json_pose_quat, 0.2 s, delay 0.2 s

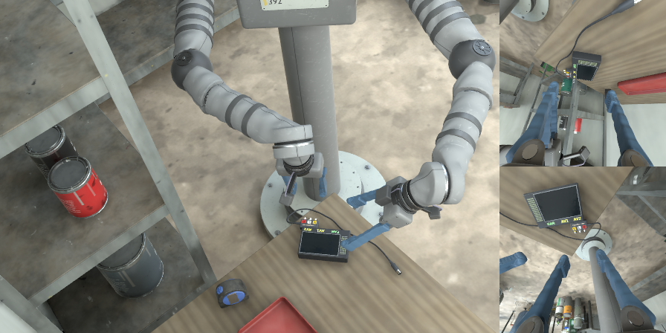R 559 54 118, -23 2 -97, -6 -100 0, 57. L 656 163 122, -5 -70 -71, 100 -7 0, 100. Camera 1356 217 1248, -59 -22 -78, -14 98 -17
{"right": {"position": [0.559, 0.054, 0.118], "rotation": [0.006, -0.993, 0.031, 0.115], "gripper": 0.057}, "left": {"position": [0.656, 0.163, 0.122], "rotation": [0.260, 0.677, 0.630, -0.279], "gripper": 0.100}}

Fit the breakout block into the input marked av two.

{"done": true}
